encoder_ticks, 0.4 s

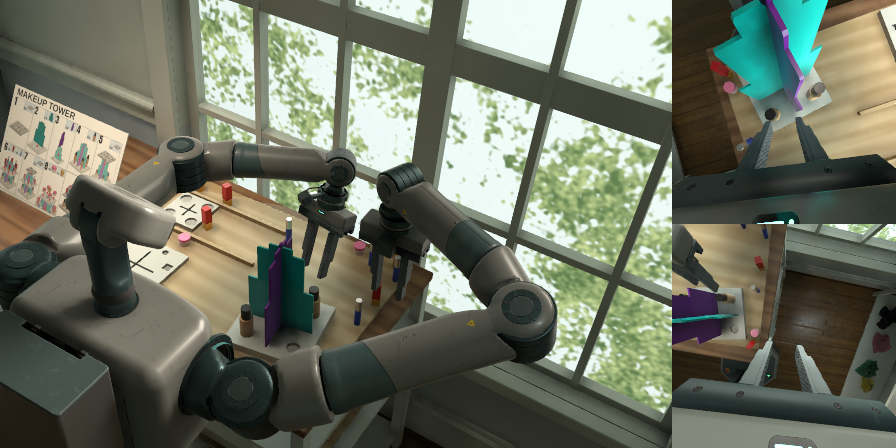R joints 117 52 -99 119 -71 93 -115, 505 -269 296, 2 0 -100, 0 -100 0, 43. L joints 89 5 -89 68 102 -100 -126, 612 -33 149, -28 5 -96, 19 98 0, 44. Torso joints 646. Base. Camera -521 -687 1372, 68 36 -64, 50 -86 5
3376,2644,925,3397,1241,3104,745,43,3066,2101,1032,2824,3212,909,609,44,646,0,0,2048

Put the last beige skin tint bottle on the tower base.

3298,2526,901,3227,1146,3038,685,43,3072,2258,1033,2917,3203,945,711,44,646,0,0,2048
